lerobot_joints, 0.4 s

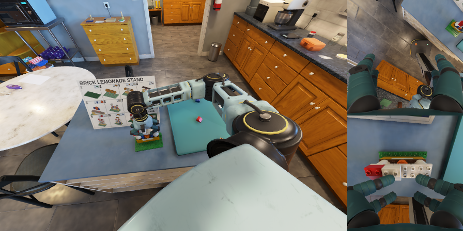R joints 67 44 -83 110 -109 87 6, 423 -142 115, 0 1 -100, -51 -86 -1, 33, tips 19 -24 109, 19 25 109, -19 24 109, -19 -24 109. L joints 2 135 27 86 139 -113 108, 354 354 565, 0 0 -100, 0 -100 0, 112, tips 19 66 131, 19 -66 131, -19 -66 131, -19 66 131. Torso joints 803. Base. Head -41 52. Camera 109 -49 646, 46 -40 -79, -66 -75 0
{"right_j1.pos": 66.8, "right_j2.pos": 44.3, "right_j3.pos": -82.8, "right_j4.pos": 110.2, "right_j5.pos": -108.7, "right_j6.pos": 86.7, "right_j7.pos": 5.9, "right_grip.pos": 29, "right_thumb_x.pos": 18.6, "right_thumb_y.pos": -24.2, "right_thumb_z.pos": 109.0, "right_index_x.pos": 18.6, "right_index_y.pos": 24.5, "right_index_z.pos": 109.0, "right_middle_x.pos": -18.6, "right_middle_y.pos": 23.6, "right_middle_z.pos": 109.0, "right_ring_x.pos": -18.6, "right_ring_y.pos": -23.8, "right_ring_z.pos": 108.8, "left_j1.pos": 2.0, "left_j2.pos": 135.5, "left_j3.pos": 27.1, "left_j4.pos": 86.5, "left_j5.pos": 138.7, "left_j6.pos": -113.2, "left_j7.pos": 107.9, "left_grip.pos": 100, "left_thumb_x.pos": 18.6, "left_thumb_y.pos": 66.1, "left_thumb_z.pos": 131.1, "left_index_x.pos": 18.6, "left_index_y.pos": -66.1, "left_index_z.pos": 131.0, "left_middle_x.pos": -18.6, "left_middle_y.pos": -66.1, "left_middle_z.pos": 131.0, "left_ring_x.pos": -18.6, "left_ring_y.pos": 66.1, "left_ring_z.pos": 131.1, "t1.pos": 803.5, "forward.pos": 0.0, "left.pos": 0.0, "turn_left.pos": 0.0, "pan.pos": -41.4, "tilt.pos": 52.4}

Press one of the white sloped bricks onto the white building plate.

{"right_j1.pos": 65.4, "right_j2.pos": 43.7, "right_j3.pos": -83.8, "right_j4.pos": 108.7, "right_j5.pos": -110.2, "right_j6.pos": 85.0, "right_j7.pos": 5.3, "right_grip.pos": 30, "right_thumb_x.pos": 18.6, "right_thumb_y.pos": -24.9, "right_thumb_z.pos": 109.5, "right_index_x.pos": 18.6, "right_index_y.pos": 24.6, "right_index_z.pos": 108.9, "right_middle_x.pos": -18.6, "right_middle_y.pos": 23.7, "right_middle_z.pos": 109.3, "right_ring_x.pos": -18.6, "right_ring_y.pos": -24.5, "right_ring_z.pos": 109.1, "left_j1.pos": 1.6, "left_j2.pos": 135.7, "left_j3.pos": 27.2, "left_j4.pos": 86.2, "left_j5.pos": 138.7, "left_j6.pos": -113.1, "left_j7.pos": 107.7, "left_grip.pos": 100, "left_thumb_x.pos": 18.6, "left_thumb_y.pos": 66.1, "left_thumb_z.pos": 131.1, "left_index_x.pos": 18.6, "left_index_y.pos": -66.1, "left_index_z.pos": 131.0, "left_middle_x.pos": -18.6, "left_middle_y.pos": -66.1, "left_middle_z.pos": 131.0, "left_ring_x.pos": -18.6, "left_ring_y.pos": 66.1, "left_ring_z.pos": 131.1, "t1.pos": 803.3, "forward.pos": 0.0, "left.pos": -0.1, "turn_left.pos": 0.0, "pan.pos": -41.2, "tilt.pos": 52.4}
